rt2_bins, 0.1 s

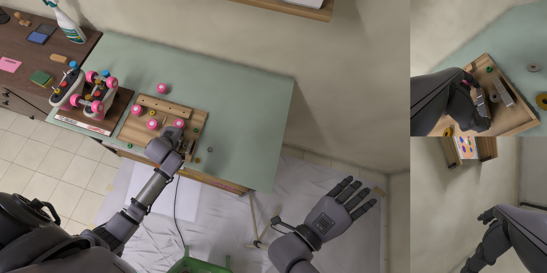R 444 -255 299, 75 -49 -44, 58 16 80, 96, tips 15 -12 123, 26 105 124, 5 106 125, -16 106 122, -40 102 103. L 391 293 27, -1 -1 -100, -94 -34 1, 39, tips 13 -9 124, 24 -82 126, 5 -44 67, -11 -40 60, -27 -38 55. Base. Head 33 69. Camera 207 30 869, 30 20 -93, 54 -84 0

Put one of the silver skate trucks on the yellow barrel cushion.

0 128 128 128 128 128 128 0 128 128 128 128 128 128 128 128 128 128 128 128 128 128 128 128 129 135 128 128 123 190 129 128 128 128 128 128 128 128 127 128 127 127 128 128 128 128 128 128 128 128
